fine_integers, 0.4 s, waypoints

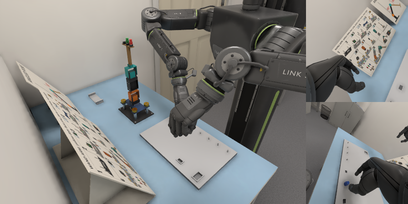R 344 84 59, 0 0 -100, 14 99 0, 15, tips 13 20 105, 13 59 105, 5 36 62, -8 33 55, -18 33 50. L 473 338 213, 0 0 -100, -100 0 0, 14, tips 13 -21 105, 13 -58 105, 6 -36 62, -8 -34 56, -18 -33 50. Base. Camera 634 656 557, -21 -79 -57, -96 29 -4
34409,8382,5879,2167,31331,-60,1510,1296,2001,10452,1293,5912,10544,547,3630,6235,-790,3320,5512,-1781,3287,5013,47276,33805,21323,-22219,22199,24,1387,1251,-2060,10466,1262,-5776,10539,553,-3638,6223,-801,-3400,5596,-1757,-3286,4982,0,0,0

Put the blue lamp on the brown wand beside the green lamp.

34474,8381,2001,2170,31357,-57,1558,1295,2008,10452,1242,5953,10539,541,3663,6258,-790,3319,5516,-1768,3295,5015,47274,33789,21328,-22219,22200,25,1363,1240,-2071,10465,1305,-5813,10553,545,-3629,6173,-803,-3355,5516,-1740,-3285,4992,-3,-4,0
